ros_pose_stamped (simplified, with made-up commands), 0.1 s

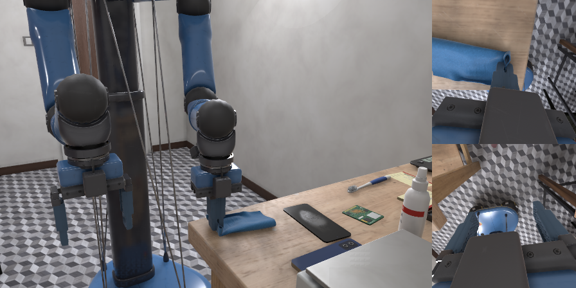R 601 -217 957, 0 0 -100, 0 -100 0, 94. L 594 20 898, 0 0 -100, -17 -98 0, 3. Camera 1148 -282 1267, -84 46 -30, 48 88 0
right_pose: {position: {x: 0.6011, y: -0.2170, z: 0.9570}, orientation: {x: 1.000, y: 0.000, z: 0.000, w: 0.001}}
right_gripper: {position: 0.0940}
left_pose: {position: {x: 0.5944, y: 0.0204, z: 0.8985}, orientation: {x: -0.996, y: 0.087, z: -0.001, w: 0.000}}
left_gripper: {position: 0.0026}

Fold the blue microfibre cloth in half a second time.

right_pose: {position: {x: 0.6011, y: -0.2168, z: 0.9570}, orientation: {x: 1.000, y: 0.000, z: 0.000, w: 0.001}}
left_pose: {position: {x: 0.5950, y: 0.0228, z: 0.9090}, orientation: {x: -0.995, y: 0.087, z: 0.005, w: -0.046}}
left_gripper: {position: 0.0013}
